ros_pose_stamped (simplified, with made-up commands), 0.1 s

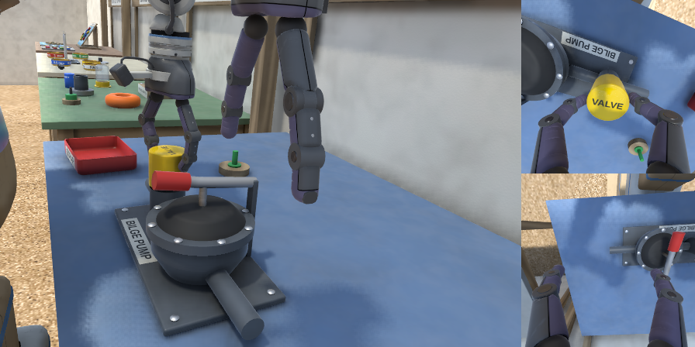R 334 -227 221, 0 0 -100, 0 100 0, 126, tips 0 -74 146, 0 74 147. L 321 77 113, 0 0 -100, -44 90 0, 58, tips 0 37 146, 0 -37 146. Base. Camera 210 -495 305, 40 85 -34, 91 -39 10
right_pose: {position: {x: 0.3341, y: -0.2271, z: 0.2208}, orientation: {x: 0.000, y: -1.000, z: 0.000, w: 0.001}}
right_gripper: {position: 0.1261}
right_thumb: {thumb_x: 0.0000, thumb_y: -0.0744, thumb_z: 0.1461}
right_index: {index_x: 0.0000, index_y: 0.0737, index_z: 0.1467}
left_pose: {position: {x: 0.3209, y: 0.0774, z: 0.1126}, orientation: {x: 0.227, y: -0.974, z: 0.001, w: 0.002}}
left_gripper: {position: 0.0578}
left_thumb: {thumb_x: 0.0000, thumb_y: 0.0372, thumb_z: 0.1455}
left_index: {index_x: 0.0000, index_y: -0.0373, index_z: 0.1464}
base: {forward: 0.0000, left: 0.0000, turn_left: 0.000}

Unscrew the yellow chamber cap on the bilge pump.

right_pose: {position: {x: 0.3341, y: -0.2273, z: 0.2208}, orientation: {x: 0.000, y: -1.000, z: 0.000, w: 0.001}}
left_pose: {position: {x: 0.3207, y: 0.0783, z: 0.1125}, orientation: {x: 0.042, y: -0.999, z: 0.000, w: 0.002}}
left_gripper: {position: 0.0669}
left_thumb: {thumb_x: 0.0000, thumb_y: 0.0421, thumb_z: 0.1456}
left_index: {index_x: 0.0000, index_y: -0.0415, index_z: 0.1464}
base: {forward: -0.0001, left: 0.0001, turn_left: 0.000}
